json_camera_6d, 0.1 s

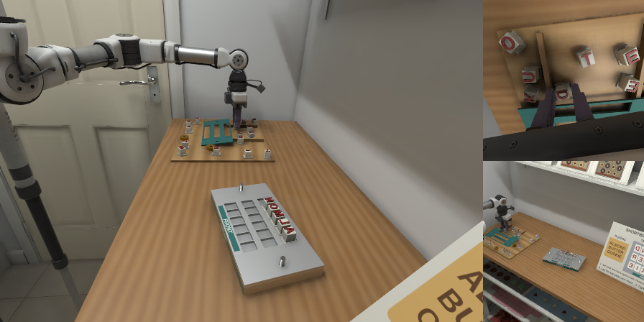R -19 -142 928, -4 89 46, 22 46 -86, 26. Base. Camera 329, 5 -89 -45
{"arm": {"position": [-0.019, -0.142, 0.928], "rotation": [0.975, -0.062, 0.213, 0.217, 0.457, -0.862], "gripper": 0.026}, "base": [0.000, 0.000, 0.000]}

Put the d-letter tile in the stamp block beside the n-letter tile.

{"arm": {"position": [-0.019, -0.143, 0.928], "rotation": [0.975, -0.063, 0.212, 0.217, 0.457, -0.862], "gripper": 0.000}, "base": [0.000, 0.000, 0.000]}
